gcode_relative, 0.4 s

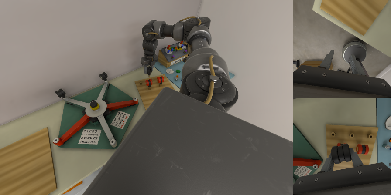R 444 -637 170, 6 -3 -100, -38 -92 1, 45. L 399 310 203, 0 0 -100, -12 -99 0, 51. Base. Head -57 52. Camera 90 -63 709, 33 -52 -79, -84 -54 0

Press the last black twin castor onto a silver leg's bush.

T1 G91 G1 X-19.4 Y115.9 Z0.4 A-0.2 B0.0 C26.1 S33.4
